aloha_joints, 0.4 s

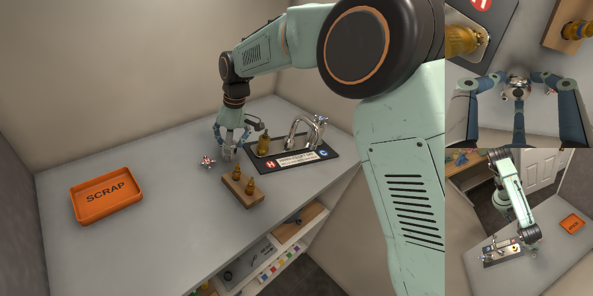R joints 13 26 82 3 61 -88, 527 -118 49, 0 0 -100, 27 96 0, 50, tips 0 -34 146, 27 17 146, -29 18 146. Torso joints 166. Base. Camera 122 237 490, 60 -48 -64, -59 -80 5
[0.220, 0.462, 1.431, 0.049, 1.061, -1.538, 0.36, 0.000, -0.034, 0.146, 0.027, 0.017, 0.146, -0.029, 0.018, 0.146, 0.166, 0.000, 0.000, 0.000]

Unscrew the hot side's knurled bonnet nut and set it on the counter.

[0.221, 0.452, 1.420, 0.049, 1.082, -1.539, 0.38, 0.000, -0.035, 0.147, 0.030, 0.018, 0.147, -0.030, 0.018, 0.146, 0.166, 0.000, 0.000, 0.000]
